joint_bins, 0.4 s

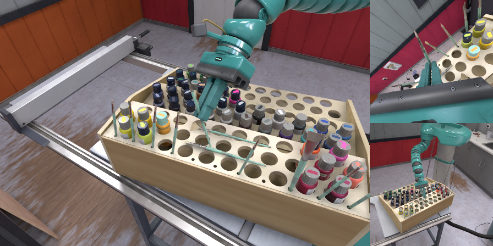R joints 8 32 -22 4 19 -20 3, 823 257 264, 46 63 -63, 61 -74 -29, 4. Torso joints 712. Camera 827 628 609, 6 -71 -70, -100 -3 -6

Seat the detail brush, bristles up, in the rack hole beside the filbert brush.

102 129 142 123 132 136 58 0 128
